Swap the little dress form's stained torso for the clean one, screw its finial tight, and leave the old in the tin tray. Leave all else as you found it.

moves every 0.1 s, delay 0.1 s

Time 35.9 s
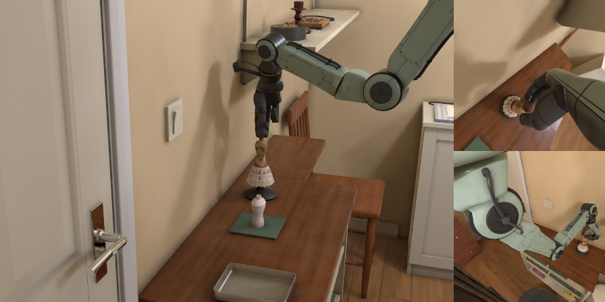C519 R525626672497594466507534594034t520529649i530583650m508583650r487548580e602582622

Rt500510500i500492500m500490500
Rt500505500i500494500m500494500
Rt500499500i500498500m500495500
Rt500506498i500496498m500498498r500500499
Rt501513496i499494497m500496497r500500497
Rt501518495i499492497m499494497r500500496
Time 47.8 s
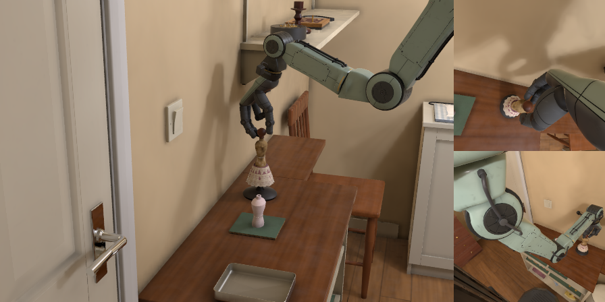C519 R525626672524594476432534565034t520529649i531582650m508583650r487548579e604583624

R502500501501536499500
R502500500501536499500
R502500500500536500500
R502501500500533500500
R501500500500520499500
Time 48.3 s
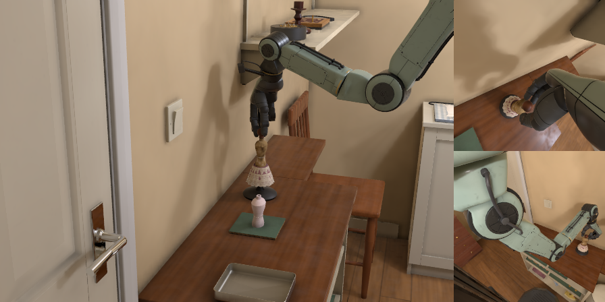C519 R525626672503594466490534593034t520529649i531582650m508583650r487548579e603583622

hold
R500500500500501500500
R500500500
hold
hold
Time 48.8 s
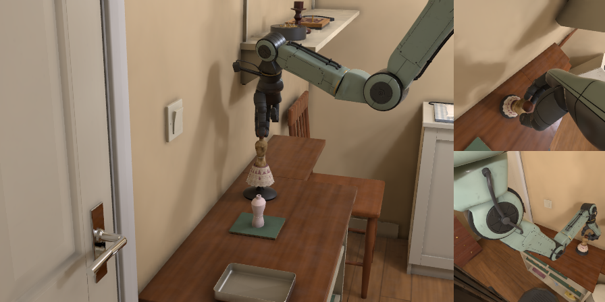C519 R525626672497594466508534594034t520529649i531582650m508583650r487548579e602582622

hold
Rt500503500i500495500m500496500
Rt500507500i500492500m500493500
R500500500t500510500i500494500m500490500
Rt500509500i500494500m500495500
Rt500499500i500497500m500495500
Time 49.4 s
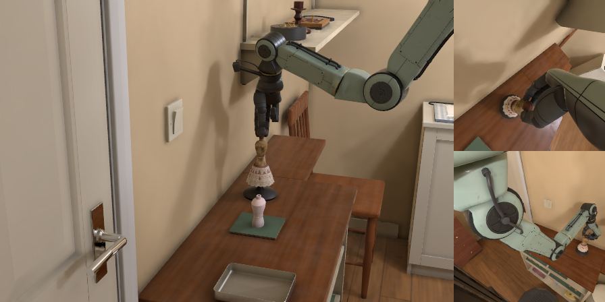C519 R525626672497594466507534594020t520536649i531576650m508575650r487548579e601582622

Rt500504498i499496498m500497498
Rt501510496i499494497m500495497r500500497
Rt501516495i498493497m500494496r500500496
R499499500500491500500i499493498
R498499500500476500500r500500497
R498499500500467500500t502513497r500500497
